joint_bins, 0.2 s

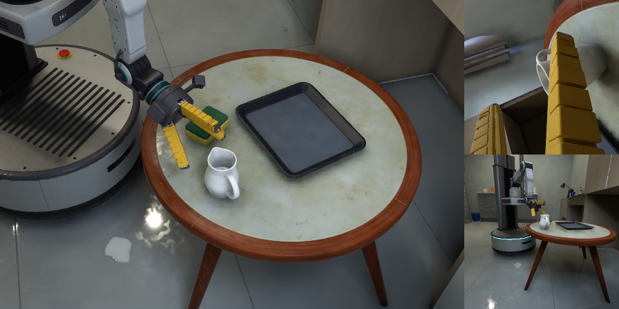R joints 13 73 107 -69 90, 645 -133 538, 92 -21 -34, -33 8 -94, 101. Torso joints 223. Camera 1043 -841 1438, -29 59 -75, 88 47 3

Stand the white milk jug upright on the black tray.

128 132 114 138 128 255 128
